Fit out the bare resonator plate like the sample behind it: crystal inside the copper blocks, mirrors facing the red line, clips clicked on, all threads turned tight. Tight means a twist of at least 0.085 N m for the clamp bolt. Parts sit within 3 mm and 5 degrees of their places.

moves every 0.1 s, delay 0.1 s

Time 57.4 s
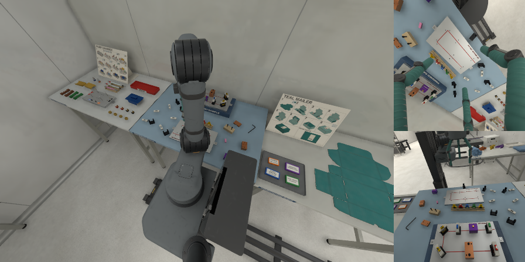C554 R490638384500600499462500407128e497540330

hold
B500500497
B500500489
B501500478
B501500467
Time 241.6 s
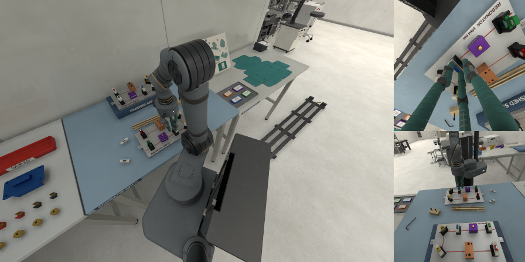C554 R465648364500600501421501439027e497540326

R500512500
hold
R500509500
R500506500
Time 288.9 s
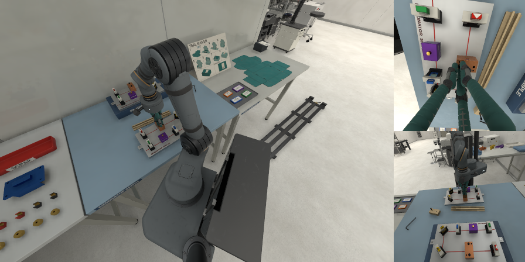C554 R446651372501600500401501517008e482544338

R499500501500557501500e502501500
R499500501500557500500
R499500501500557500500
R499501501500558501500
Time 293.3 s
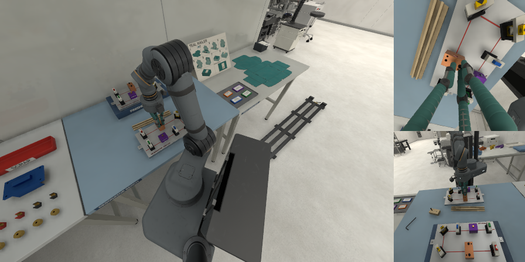C554 R446650372500600500597500525017e484544338

R500500500500547500500
R500500500500555500500
R500500500499557500500
R499500501500558500500
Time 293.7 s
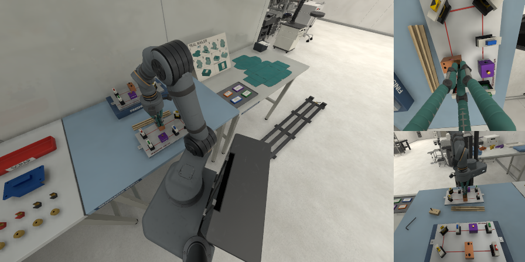C554 R446650372500600500591500458009e484545338

R499500501500557501500
R499500501500557501500
R499500501500558500500e501502501
R499500501500557500500
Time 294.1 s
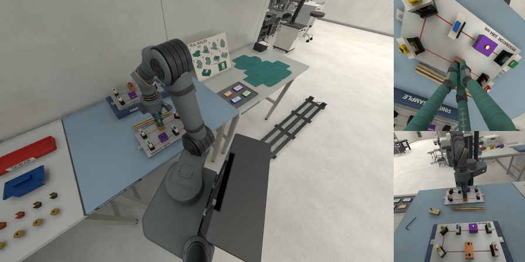C554 R446650372500600500525500403007e484544337

R499500501500557501500
R499500501500557501500
R499500501500557501500
R499500501500558501500
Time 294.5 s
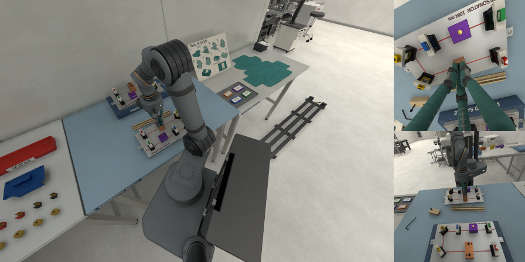C554 R446651372501600500441500419007e483544338

R499500501500558501500
R499500501500557501500
R499500501500557500500
R499501501500557500500
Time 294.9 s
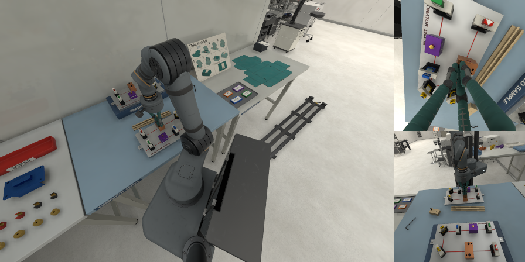C554 R446651372500600500400500495007e483544338

R499501501500557501500e502501500
R499501501500557501500
R499501501500557501500
R499501501500557500500
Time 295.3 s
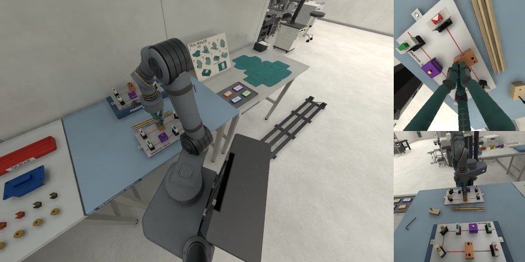C554 R445651372500600500432500573007e482544338

R499501501500557500500
R499501501500558500500
R499501501500558500500
R499501501500557500500e501500500
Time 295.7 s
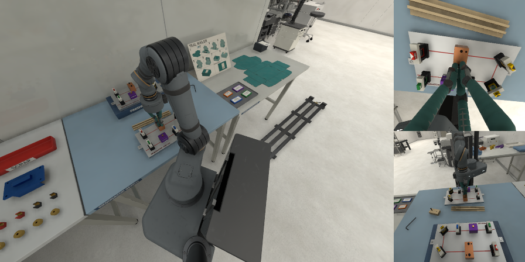C554 R446651372500600500514500599007e481543337

R499501501500553501500
R499501501500533501500
hold
hold
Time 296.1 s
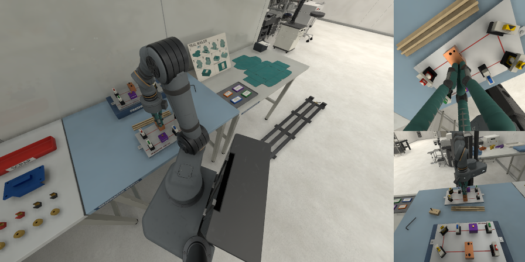C554 R446651372500600500569500572007e481543337

hold
R500500500500500500500
hold
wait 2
R500500501500475500510
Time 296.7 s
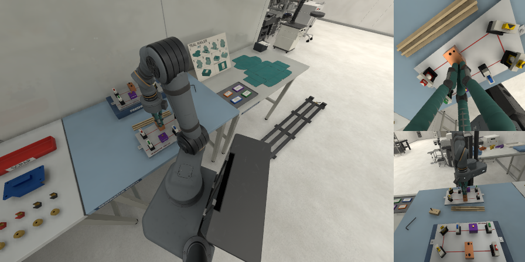C554 R446651372500600500570500572007e482543337

R499500501500450500500
R499499501500443500500
R500499500500443500500
R501499500501443500500
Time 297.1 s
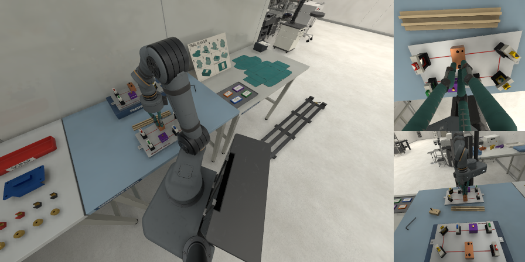C554 R446650372500600500517500598018e482543337

R501499500501443500500
R500499500500442500500
R500500500500442500500
R500500500500443500500
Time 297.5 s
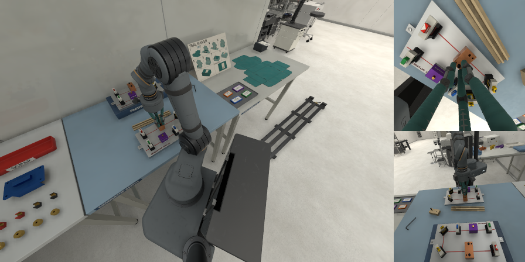C554 R446650372500600500435500576017e483543337

R500500500501443500500
R500500500501443500500
R500500500500443499500
R500500500500443499500
